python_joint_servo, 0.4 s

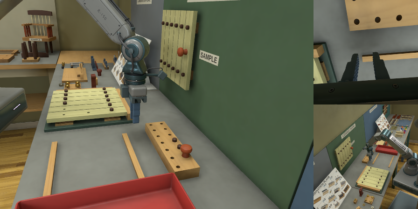R joints -21 43 -27 98 26 45 -31, 593 16 883, 0 0 -100, 22 -98 0, 25. Torso joints 525. Base. Camera 581 -661 1212, 11 92 -38, 99 -10 5
arm.servo_j([-0.365, 0.750, -0.467, 1.715, 0.447, 0.788, -0.538])
arm.gripper.move(0.025)
torso.move(0.525)
base.move(0.000, 0.000, 0.000)

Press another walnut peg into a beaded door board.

arm.servo_j([-0.203, 0.923, -0.449, 1.356, 0.433, 0.956, -0.560])
